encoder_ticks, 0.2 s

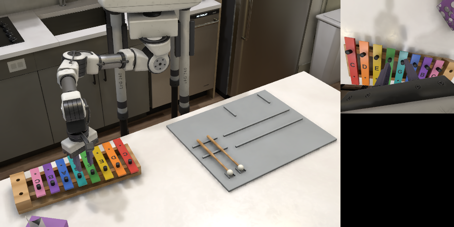R joints 73 101 -87 81 -79 94 -30, 738 -303 126, 2 2 -100, 63 -78 0, 37. Torso joints 640. Base. Camera 1741 -162 1041, -80 12 -59, 15 99 0
2882,3199,1062,2974,1154,3114,1706,37,640,0,0,2048

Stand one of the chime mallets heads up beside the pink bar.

2881,3190,1076,3016,1165,3116,1638,40,640,0,0,2048
